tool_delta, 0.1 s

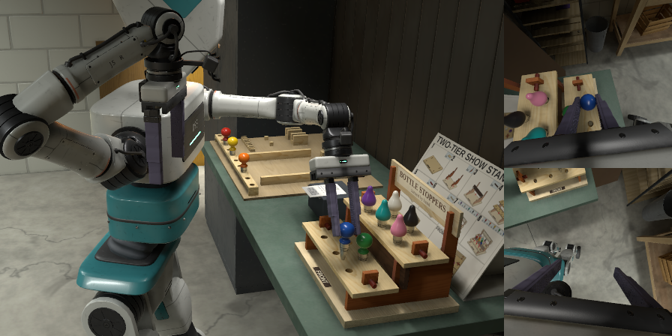R -153 414 1046, 0 100 0, -17 0 -99, 128. L 222 612 1162, 10 87 -48, -97 -2 -24, 36. Base. Camera 786, 1 37 93, 100 -2 0

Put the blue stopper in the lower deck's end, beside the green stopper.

R500500500500500500500 L517495516501501500464
